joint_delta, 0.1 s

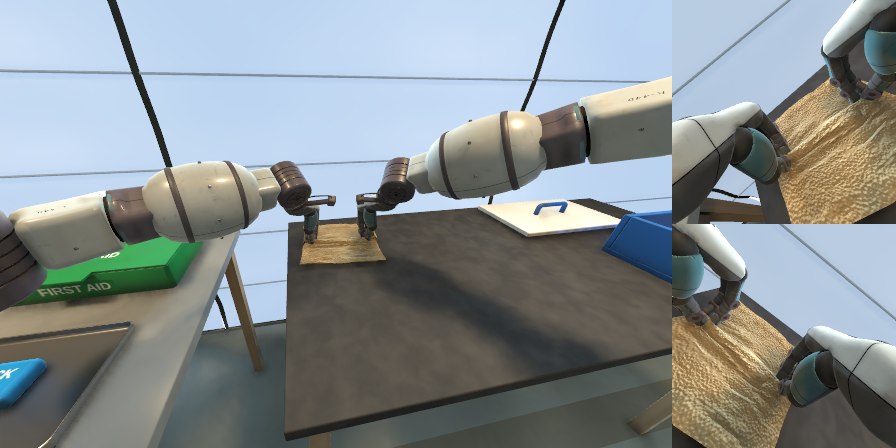R joints -20 138 43 99 76 -40 60, 870 -244 21, 0 -1 -100, 100 6 0, 0, tips 22 54 151, 31 70 154, 6 71 153. L joints 128 24 -91 88 61 -66 57, 888 -61 21, 1 0 -100, -97 25 -1, 0, tips 22 -53 150, 29 -73 154, 6 -72 152. Torso joints 254. Base. Head -11 29. Camera 273 -18 409, 86 -17 -48, -20 -98 0

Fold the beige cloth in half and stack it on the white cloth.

R498501499499501501498500t503523490i499482492m500493497 L499499499497502498498500t503477490i500519493m500505498 B500500500 E500500
